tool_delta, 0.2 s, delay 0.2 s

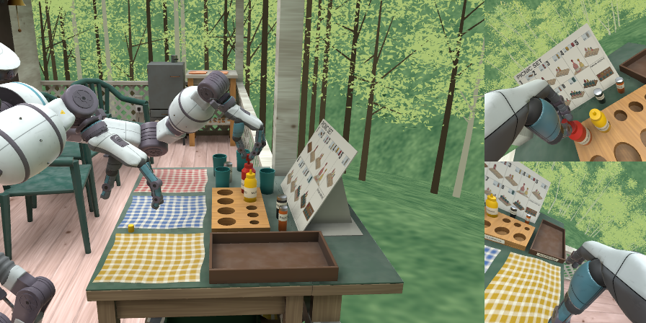R -271 435 1043, 0 100 0, 97 0 -26, 119, tips 21 -14 152, 30 130 154, 6 130 155. L 26 451 1463, 0 100 1, -100 0 -6, 5, tips 21 -44 153, 34 -67 154, 9 -72 154. Base. Camera 633, 0 31 95, 100 -1 0

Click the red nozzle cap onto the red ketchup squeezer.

R500500500 L500500506500500500495t501478492i497511496m499513494
